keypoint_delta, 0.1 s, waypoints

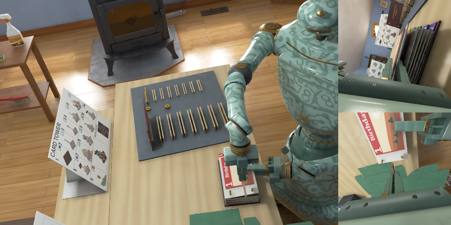R 81 1098 815, -1 98 -20, 100 1 1, 3. L 119 1190 914, -97 7 22, 8 100 3, 14. Base. Camera 1257, -11 67 73, 99 16 0

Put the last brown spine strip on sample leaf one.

R501500500503500501494500501 L501500500499497501499506501 B500500500
